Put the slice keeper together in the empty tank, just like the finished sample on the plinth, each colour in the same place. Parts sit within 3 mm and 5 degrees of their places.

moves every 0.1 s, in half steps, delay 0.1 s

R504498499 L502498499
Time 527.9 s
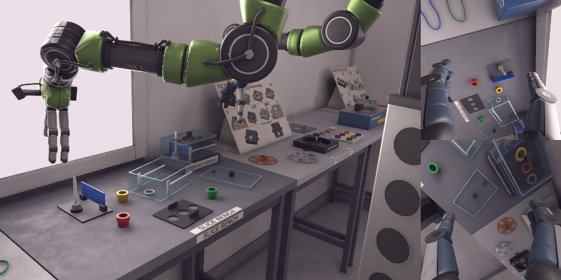C516 R519565555485599507467489594126t500425646i512574647m488574647e591498517 L415565451485599504450489586126t500575645i512426647m488426647e519510428

R504504499 L504502499
R502516499e499516502 L504516499e498516501
R502534499e497534503 L504532499e498536501
R502550499e499548502 L502550499e498550501
R502562499e497550503 L502560499e498552501
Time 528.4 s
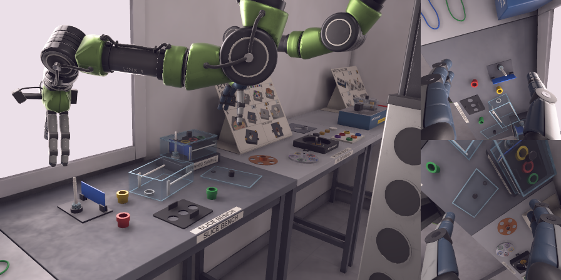C516 R519568555485599507467489594126t500425646i512574647m488574647e591501517 L415568451485599504450489586126t500575645i512426647m488426647e519513428

R502560499e497550503 L502560499e498552501
R502554499e499550502 L502554499e498552501
R504550499e499552502 L502550499e498552501
R504550499e499552502 L504548499e498552501
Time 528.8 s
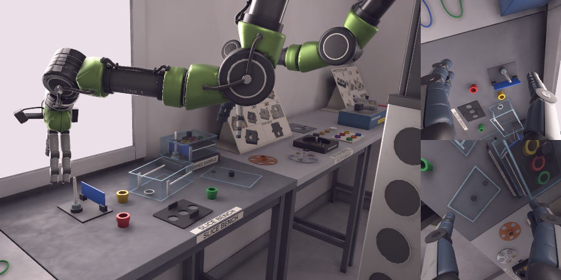C516 R519579555485599507467489594126t500425646i512574647m488574647e591512517 L415580451485599504450489586126t500575645i512426647m488426647e519524428

R504544499e500552500 L504542499e500552500
R502528499e500544500 L504528499e500544500
L502512499
hold
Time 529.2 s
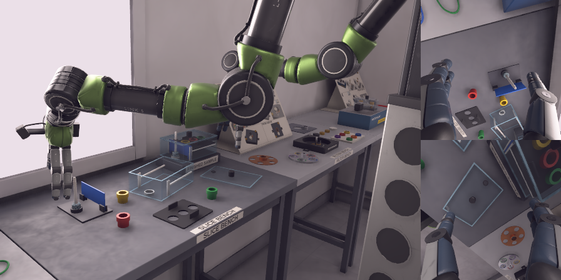C516 R519586555485599507467489594126t500425646i512574647m488574647e591519517 L415586451485599504450489586126t500575645i512426647m488426647e519531428

R504500499
hold
hold
hold
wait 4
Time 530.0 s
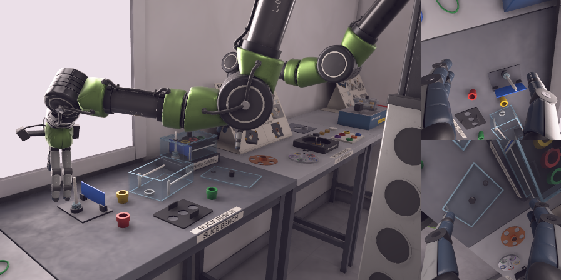C516 R519587555485599507467489594126t500425646i512574647m488574647e591520517 L415587451485599504450489586126t500575645i512426647m488426647e519532428

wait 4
R510466522501518512500t500508500i500492500m500492500 L515484502500506500500t500491500i500509500m500509500
R517436543502538524500t500512500i500488500m500488500 L531474508498514499500t500488500i500512500m500512500
R531412554502550532500t500511500i500489500m500489500 L564486516498530499500t500489500i500511500m500511500
R540408552503554534500t500510499i500490499m500490499 L593510525495544497500t500489499i500511499m500511499
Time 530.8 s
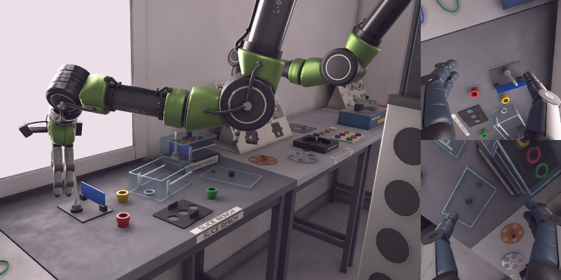C516 R520580560479597510481486597113t500434646i512564647m488564647e594522516 L418585452486599504454490588113t500566646i512436647m488436647e520532428

R549410545503554534500t500511500i500489500m500489500 L613532531495556495500t500489500i500511500m500511500
R557412537503556534500t500511500i500489500m500489500 L618540533494560493500t500489500i500511500m500511500
R565414527501556535500t500512500i500488500m500488500 L618542533494560493500t500488500i500512500m500512500
R573414518501554535500t500511500i500489500m500489500 L618542533494558493500t500488498i500512497m500512497
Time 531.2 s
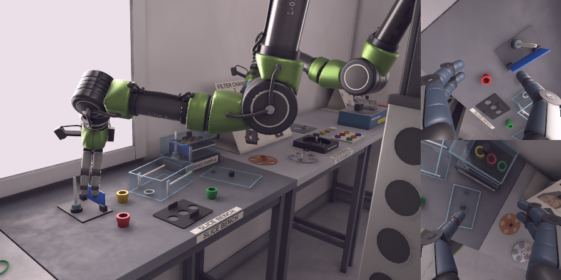C516 R528564568464591521516484597088t500446646i512552647m488552647e607528512 L437590458489599504485494599088t500553646i512448647m488448647e530534428

R581416510502552532500t500511500i500489500m500489500 L618542533494558493500t500489494i500512493m500512493
R588420504502552532500t500511500i500488500m500488500 L618542533494560493500t500488487i500513486m500513486
R594426494502550531500t500512500i500488500m500488500 L618542533494560493500t500491492i500505496m500505496
R596430488502548531500t500511500i500489500m500489500 L618542533494558493500t500489497i500507499m500507499
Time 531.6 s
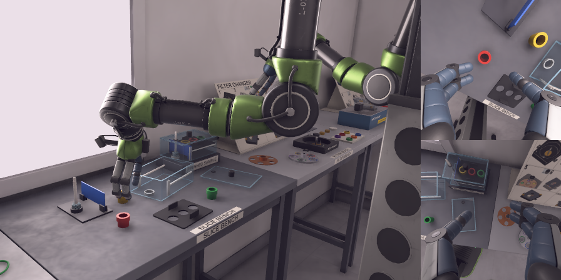C516 R542550570456583534548490587062t500460646i512539647m488539647e620532502 L457597464494600503520498598056t500538638i512465637m488465637e540534427

R599434483503546528500t500508499i500494499m500494499 L616542532496558493500t500496493i500503494m500503494
R594440480503542526500t500503500i500497500m500497500 L609546530496554493500t500494498i500506497m500506497
R566458485503528518500t500508498i500494499m500494499 L582552522496540493500t500503496i500498496m500498496
Rt500516496i500487498m500487498 L549558514497524497500t500499499i500500499m500500499
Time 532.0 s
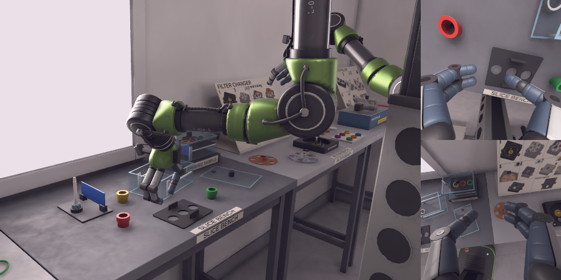C516 R558539568453575547570499571045t500469645i512531646m488531646e631534486 L477605469498600501552500585044t500531632i512469634m488469634e547534424

Rt500504499i500497499m500497499 L522544507t500491495i500506497m500506497
R502498499500502500500t500495502i500503501m500503501 Lt500500499i500500499m500500499
Lt500494496i500505496m500505496
Rt500494501 Lt500507500i500496498m500496498
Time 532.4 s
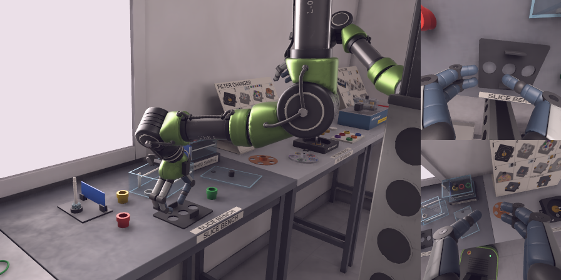C516 R560537567454574549573500568036t500473645i512527646m488527646e633534482 L481612471499600500558501582040t500528630i512471632m488471632e548534423

Lt500505500i500497499m500497499
Rt500499500
hold
hold
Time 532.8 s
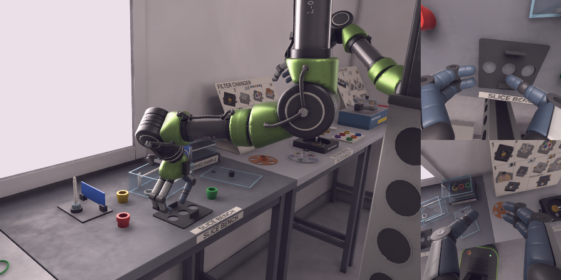C516 R561537567454574550573500568042t500469645i512529647m488529647e633534482 L481612471499600500558500582047t500533630i512469631m488469631e548534423

R501500498 L501498498
hold
hold
hold
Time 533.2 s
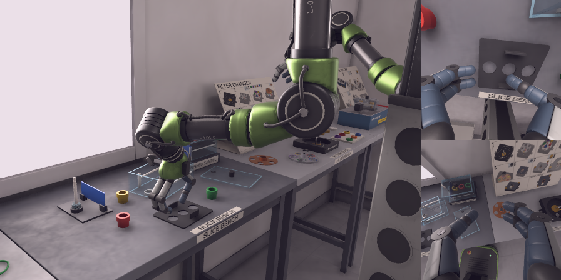C516 R560537567454574549573500568043t500469646i512529647m488529647e633534482 L481612471499600500558500582048t500533630i512468631m488468631e548534423

hold
hold
L499514498499502498500
L501526498
L501536498
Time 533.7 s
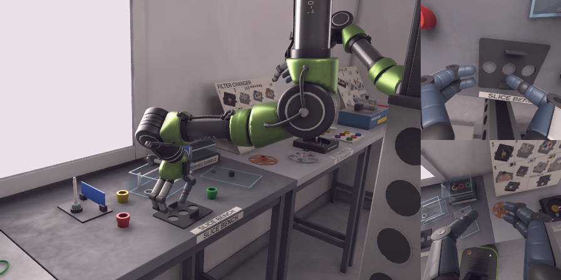C516 R561537567454574549573500568043t500469646i512529647m488529647e633534482 L481612471500600500558500582048t500533630i512468631m488468631e548534423

L500534500
L500528500
L502518499
L501510498
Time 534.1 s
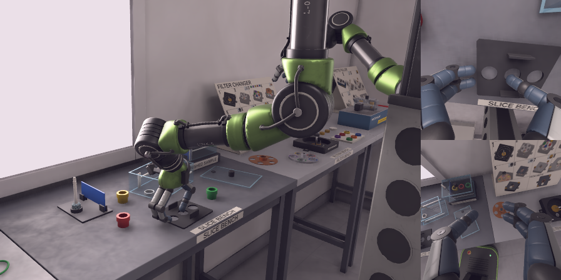C516 R560537567454574549573500568043t500469646i512529647m488529647e633534482 L481618471500600500558500581048t500533630i512468631m488468631e545534424

hold
L501500498
Lt500496500i500504500m500504500
Lt500492500i500507500m500507500
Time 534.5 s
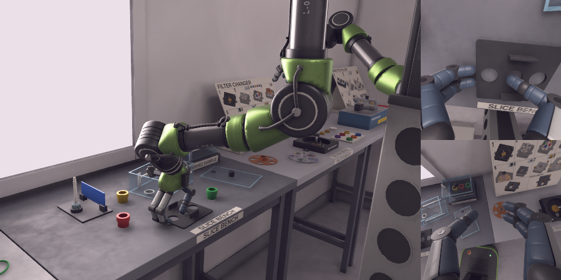C516 R561537567454574549573500568043t500469646i512529647m488529647e633534482 L481620470500600500558500581048t500533630i512468631m488468631e545534424

Lt500497499i500502499m500502499
Lt500496498i500503499m500503499
hold
Lt500496499i500504499m500504499
hold
Li500503500m500503500
hold
Lt500496499
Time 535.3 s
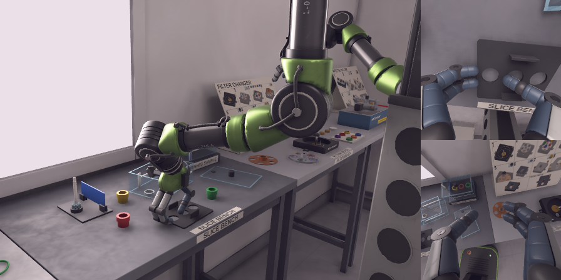C516 R561537567454574549573500568043t500469646i512529647m488529647e633534482 L481619470500600500558500581037t500527628i512473630m488473630e545534424

Li500504499m500504499
L502500499
L502498499t500494498i500505498m500505498
hold
hold
Lt500492497i500506498m500506498
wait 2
L501494498
L501486498
L501458498
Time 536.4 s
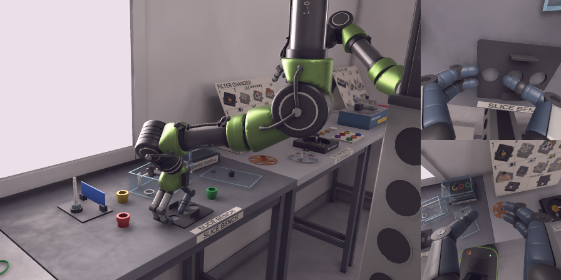C516 R561537567454574549573500568043t500469646i512529647m488529647e633534482 L481619470500600500558500581037t500527628i512473630m488473630e545534424

L500430500
L497412511
L492412525502498499500
L484426550502496499500
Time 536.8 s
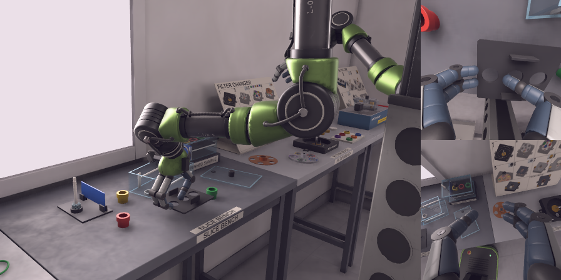C516 R561537567454574550573500568043t500469646i512529647m488529647e633534482 L481607471500600500558500581037t500527628i512473630m488473630e548534423

L475442571500494500500
L468454591500492500500
L465462602500490500500
L464466608502490499500
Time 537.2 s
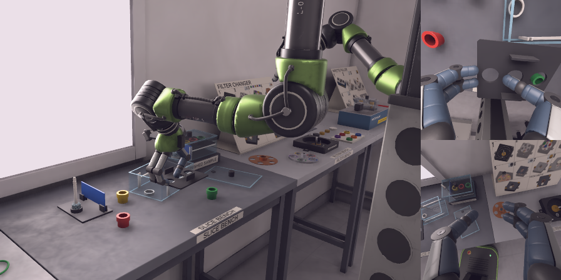C516 R560537567454574549573500568043t500469646i512529647m488529647e633534482 L475597486500600499554501584037t500527628i512473630m488473630e539534426

L465468610502490499500
L465468610502490499500
L466470606502490499500
L470486592502492499500
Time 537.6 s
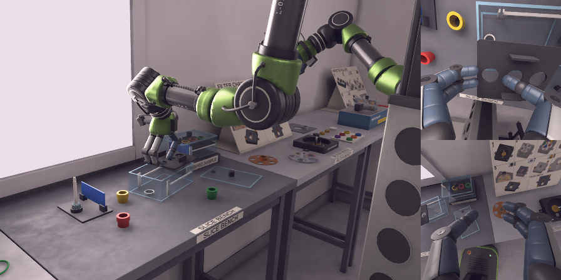C516 R560537567454574550573500568043t500469646i512529647m488529647e633534482 L470592503500600499550500587037t500527628i512473630m488473630e530534433

L476508574502494501500
L485542547502496501500
L493564522
L500554506
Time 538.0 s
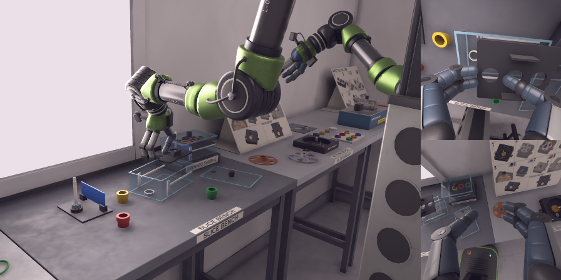C516 R560537567454574549573500568043t500469646i512529647m488529647e633534482 L466597516500600500547500588037t500527628i512473630m488473630e521531443

L500528500
hold
hold
hold
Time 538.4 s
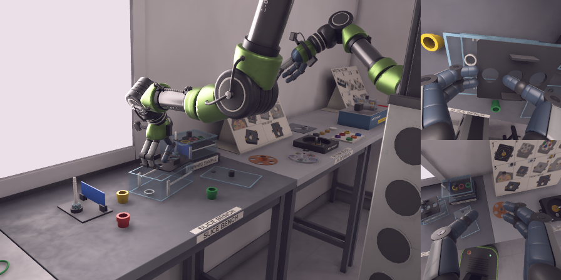C516 R561537567454574549573500568043t500469646i512529647m488529647e633534482 L465601516500600500547500588037t500527628i512473630m488473630e520531443

hold
L501498498499500498500
L500500494497500497500
L500500492497500495500
L502502491497498495500
L501504496497498495500
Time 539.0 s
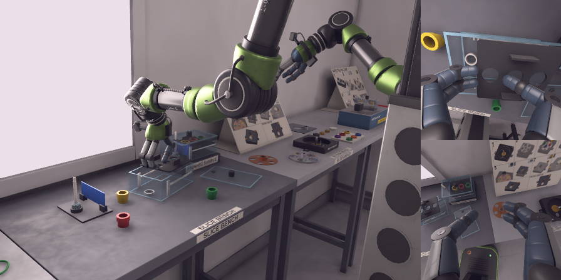C516 R561537567454574549573500568043t500469646i512529647m488529647e633534482 L465601516502600499547500588037t500527628i512473630m488473630e520531443

L501508498
L500506500499500496500
L498506501
L499506502502500501500
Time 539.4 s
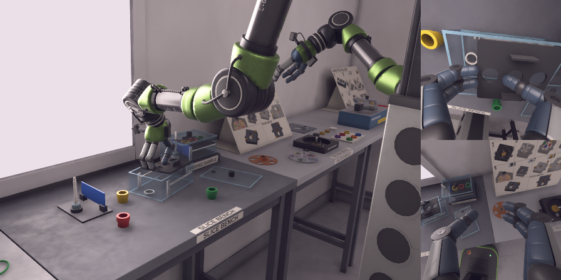C516 R561537567454574549573500568043t500469646i512529647m488529647e633534482 L465603515504600497546500589037t500527628i512473630m488473630e518530444

L501508502503500505500
L502510501504500507500
L504510501504500507500
L504512501
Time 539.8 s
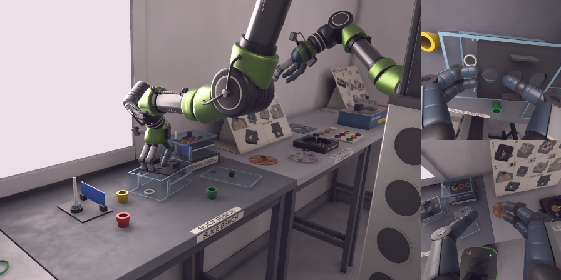C516 R561537567454574549573500568043t500469646i512529647m488529647e633534482 L465604516503600499546500589037t500527628i512473630m488473630e519531444

L502512499501500504500
L502512499
L501512498
L501512498
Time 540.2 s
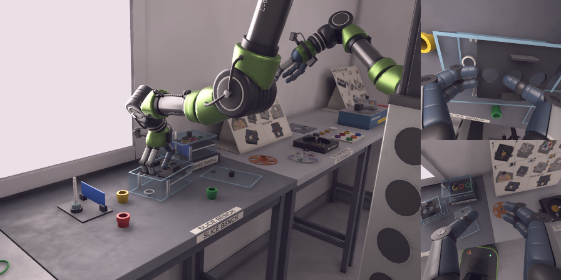C516 R561537567454574549573500568043t500469646i512529647m488529647e633534482 L465607516500600500546500589037t500527628i512473630m488473630e519531444

L501512498
L502510499
L502510499
hold
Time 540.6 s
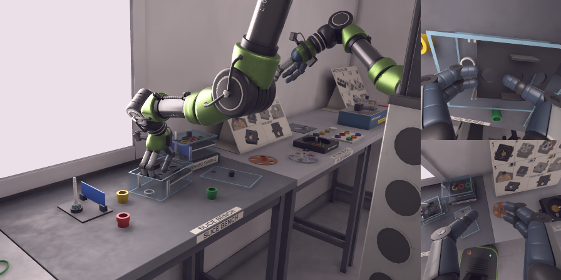C516 R561537567454574549573500568043t500469646i512529647m488529647e633534482 L465609516500600500546500589037t500527628i512473630m488473630e519531444

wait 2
Lt500494498i500505499
Lt500498499i500502499m500502499
Lt500501500i500499500m500499500
Lt500502500i500497500m500497500
Lt500503500i500496500m500496500
L501492498t500503500i500497500m500497500
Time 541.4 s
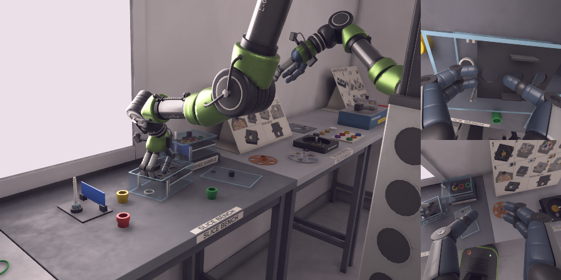C516 R561537567454574549573500568043t500469646i512529647m488529647e633534482 L465610516500600500546500589038t500528628i512472630m488472630e519531444

L501468498
L502440499t500502501
L502422499
L502418499
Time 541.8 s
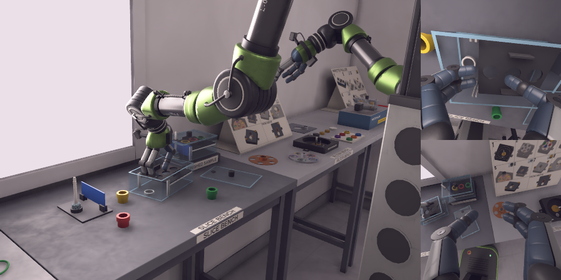C516 R560537567454574549573500568043t500469646i512529647m488529647e633534482 L465605516500600500546500589044t500531628i512469630m488469631e520531443

L501442498
hold
L499490498
hold
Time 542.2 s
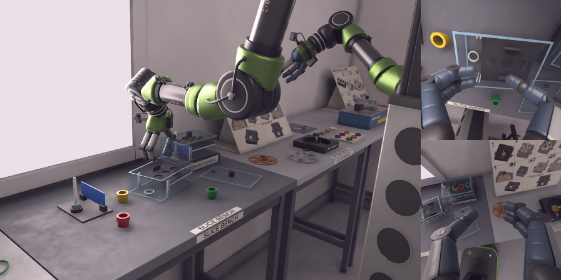C516 R561537567454574549573500568043t500469646i512529647m488529647e633534482 L466595516500600500546500589045t500532629i512469630m488469631e521531442

hold
hold
Lt500506506i500494506m500495506
Lt500520514i500481514m500481514
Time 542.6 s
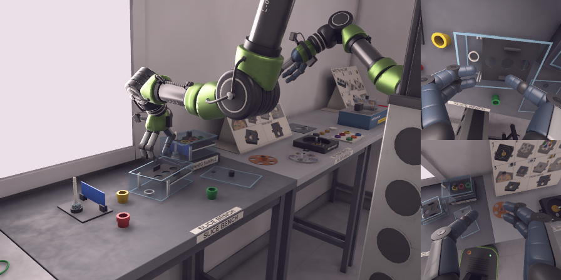C516 R560537567454574549573500568043t500469646i512529647m488529647e633534482 L465594516500600500546500589045t500532629i512469631m488469631e521531442

Lt500534516i500467516m500467516
Lt500534511i500464510m500464510
Lt500522504
Lt500511500i500488500m500488500
